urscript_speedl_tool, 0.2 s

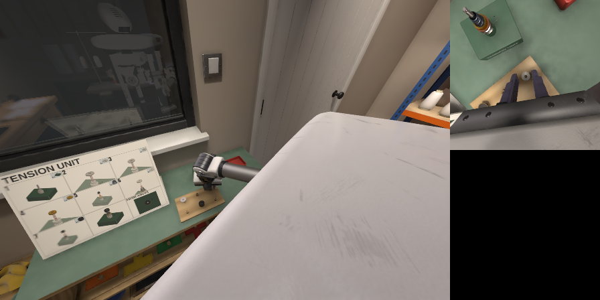R -71 568 442, -1 94 34, 100 0 3, 28. Base. Camera 609, 0 62 78, 100 0 0

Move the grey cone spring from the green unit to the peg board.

speedl(in_tool([0.134, -0.034, -0.129, 0.04, 0.00, -0.12]), a=5)
rq_move(183)
set_base([0.000, 0.000, 0.00])
